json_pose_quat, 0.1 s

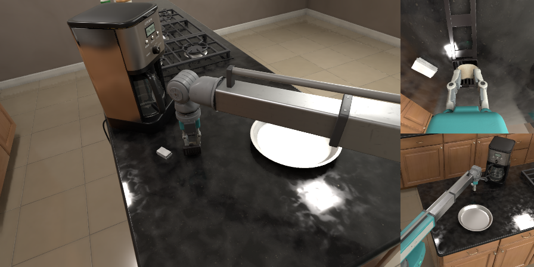R 160 921 41, 1 0 -100, 47 -88 0, 22. Camera -343 643 568, 68 34 -66, 37 -92 -9
{"arm": {"position": [0.160, 0.921, 0.041], "rotation": [0.001, 0.971, 0.240, 0.003], "gripper": 0.022}}

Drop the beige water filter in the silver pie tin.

{"arm": {"position": [0.185, 0.903, 0.041], "rotation": [0.001, 0.970, 0.244, 0.003]}}
